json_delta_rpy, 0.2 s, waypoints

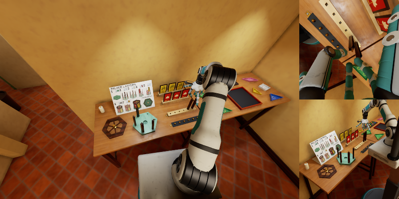R 638 -308 1077, -1 0 -100, 12 -99 0, 26, tips 0 -21 147, 113 -37 129, 12 17 147, -12 17 147, -112 -36 129. Base. Camera 20 174 1816, 64 -8 -76, -13 -99 0

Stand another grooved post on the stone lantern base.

{"arm": {"position": {"x": 5.6, "y": -11.8, "z": -38.3}, "rotation": {"roll": -0.1, "pitch": -0.4, "yaw": 1.3}, "grip": 0.17, "thumb": {"thumb_x": 0.0, "thumb_y": -0.8, "thumb_z": -0.7}, "index": {"index_x": -0.6, "index_y": 0.5, "index_z": 0.3}, "middle": {"middle_x": 0.2, "middle_y": 0.3, "middle_z": -0.6}, "ring": {"ring_x": -0.7, "ring_y": 0.1, "ring_z": -0.7}, "little": {"little_x": -0.2, "little_y": 0.0, "little_z": -0.1}}, "base": {"forward": -0.2, "left": 0.2, "turn_left": 0.0}}
